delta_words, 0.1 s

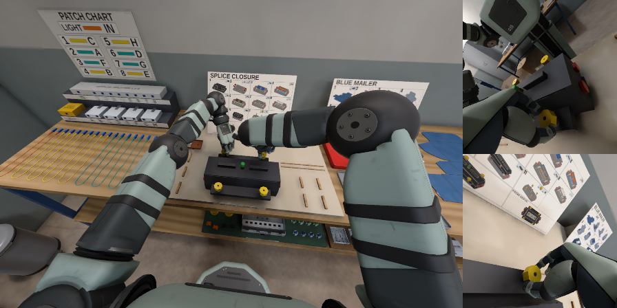R 132 483 418, 0 100 0, 65 0 76, 14, tips 13 20 105, 13 57 106, 6 36 62, -8 34 55. L -27 483 439, 1 100 0, -44 0 90, 14, tips 12 -22 105, 12 -61 105, 6 -36 62, -9 -34 55. Base. Head 6 49. Camera 586, 0 75 66, 100 0 0

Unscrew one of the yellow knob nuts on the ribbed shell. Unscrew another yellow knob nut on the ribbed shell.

R right 0 ccw 7 close 14t501515495i502486495m500500498r500500498 L right 0 ccw 7 close 14t501492498i502511498m500500498r500500499 B500500500
